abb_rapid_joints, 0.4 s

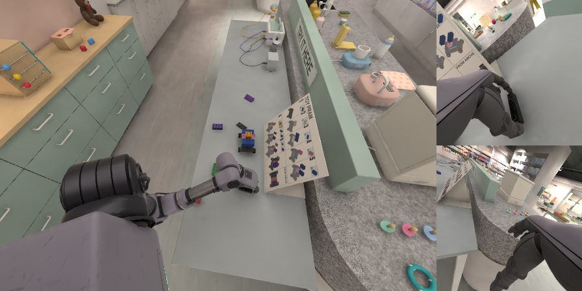R joints -33 81 136 31 -29 52, 411 -302 191, 11 24 -96, 94 30 18, 96, tips 15 -12 123, 26 105 124, 5 106 125, -16 106 122, -40 102 103. L joints -10 6 122 23 -78 -26, 399 239 21, 0 0 -100, -86 52 0, 45, tips 15 -6 125, 24 -88 126, 5 -44 74, -11 -40 66, -27 -38 59. Torso joints 520. Base. Head 68 57. Camera 186 65 770, 20 50 -84, 93 -37 0
T_ROB_R: MoveAbsJ [-33.1,81.3,136.2,31.5,-29.4,52.3], vmax, fine, tool0;
T_ROB_R: g_MoveTo 96.0;
T_ROB_R: Set_thumb [15.0,-12.1,123.1];
T_ROB_R: Set_index [25.9,105.4,124.4];
T_ROB_R: Set_middle [5.0,106.3,125.3];
T_ROB_R: Set_ring [-16.1,106.2,121.7];
T_ROB_R: Set_little [-39.7,102.0,103.2];
T_ROB_L: MoveAbsJ [-10.3,6.3,121.5,23.0,-77.8,-26.2], vmax, fine, tool0;
T_ROB_L: g_MoveTo 45.0;
T_ROB_L: Set_thumb [15.2,-6.0,124.6];
T_ROB_L: Set_index [24.3,-88.4,125.9];
T_ROB_L: Set_middle [5.0,-43.5,73.8];
T_ROB_L: Set_ring [-11.3,-40.2,65.7];
T_ROB_L: Set_little [-27.0,-37.5,59.2];
Set_torso [519.8];
Set_base [0.0,0.0,0.0];
Set_head [68.2,57.2];

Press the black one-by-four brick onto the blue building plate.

T_ROB_L: MoveAbsJ [-10.3,6.3,121.5,23.0,-77.7,-26.3], vmax, fine, tool0;
T_ROB_L: g_MoveTo 40.0;
T_ROB_L: Set_thumb [15.1,-8.8,124.6];
T_ROB_L: Set_index [24.2,-83.6,125.9];
T_ROB_L: Set_middle [5.0,-43.5,74.8];
T_ROB_L: Set_ring [-11.6,-40.9,64.9];
T_ROB_L: Set_little [-27.3,-37.7,59.0];
